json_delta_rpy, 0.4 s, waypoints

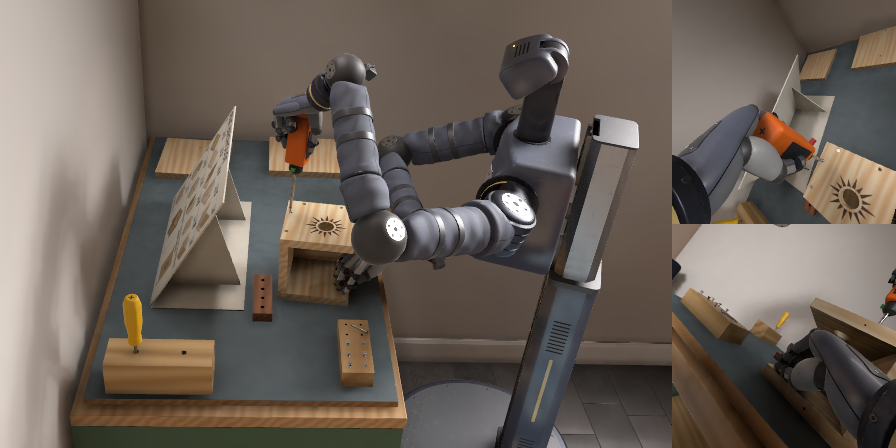R 350 268 38, 41 63 -66, 35 55 75, 0, tips 14 53 121, 22 57 126, 3 56 127, -12 51 122, -28 49 109. L 495 228 335, 5 3 -100, -92 38 -4, 34, tips 28 -21 124, 22 -73 125, 5 -67 124, -10 -43 56, -22 -42 51. Base. Camera 60 1582 1093, 20 -81 -55, -95 -29 8

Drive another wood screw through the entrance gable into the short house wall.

{"right": {"position": {"x": 1.5, "y": 2.0, "z": -10.0}, "rotation": {"roll": -0.7, "pitch": 1.1, "yaw": 0.2}, "thumb": {"thumb_x": 2.0, "thumb_y": -1.7, "thumb_z": 0.9}, "index": {"index_x": -1.0, "index_y": -6.3, "index_z": -2.1}, "middle": {"middle_x": 1.1, "middle_y": -8.0, "middle_z": -3.2}, "ring": {"ring_x": -0.4, "ring_y": -2.5, "ring_z": -1.5}, "little": {"little_x": 0.1, "little_y": 0.0, "little_z": 0.0}}, "left": {"position": {"x": 4.4, "y": 3.0, "z": -19.6}, "rotation": {"roll": 0.7, "pitch": 1.4, "yaw": -0.5}, "grip": 0.19, "thumb": {"thumb_x": -8.4, "thumb_y": -32.7, "thumb_z": -10.3}, "index": {"index_x": -1.5, "index_y": 19.1, "index_z": -5.0}, "middle": {"middle_x": 0.1, "middle_y": 12.5, "middle_z": -4.1}, "ring": {"ring_x": -0.1, "ring_y": -0.1, "ring_z": 0.0}, "little": {"little_x": 0.7, "little_y": 0.8, "little_z": 0.6}}}
